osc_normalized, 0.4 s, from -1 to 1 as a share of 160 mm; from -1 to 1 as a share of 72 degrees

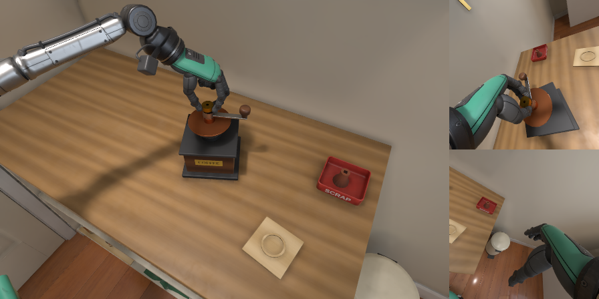R 441 -170 1131, 0 0 -100, 100 0 0, 96, tips 15 -12 123, 21 106 124, 4 106 125, -13 107 122, -28 104 102. L 564 368 1017, 0 1 -100, -77 64 1, 19, tips 16 -30 124, 24 -64 125, 6 -65 125, -10 -43 56, -21 -42 51. Base. Camera 270 3 1429, 43 46 -78, 70 -71 -3

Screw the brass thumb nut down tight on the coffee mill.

[0.000, 0.000, 0.000, 0.000, 0.000, 0.000, -1.00, 0.000, 0.000, 0.000, 0.000, 0.000, 0.000, 0.000, 0.000, 0.000, 0.000, 0.000, 0.000, 0.000, 0.000, 0.000, 0.002, 0.005, 0.004, 0.002, -0.004, -0.621, 0.91, 0.000, 0.000, 0.000, 0.000, 0.000, 0.000, 0.000, 0.000, 0.000, 0.000, 0.000, 0.000, 0.000, 0.000, 0.000, 0.000, 0.000, 0.000]
